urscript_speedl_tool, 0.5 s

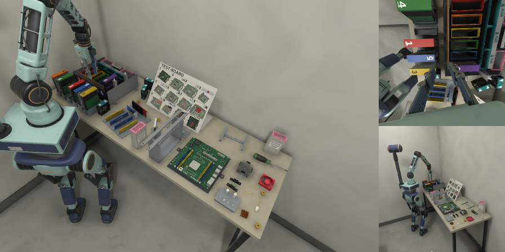R -499 783 1100, 0 100 1, 35 -1 94, 41. Base. Camera 1009, 8 73 68, 99 -11 0

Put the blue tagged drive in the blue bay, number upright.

speedl(in_tool([0.050, -0.084, 0.005, 0.01, 0.00, -1.72]), a=5)
rq_move(180)
set_base([0.000, 0.000, 0.000])
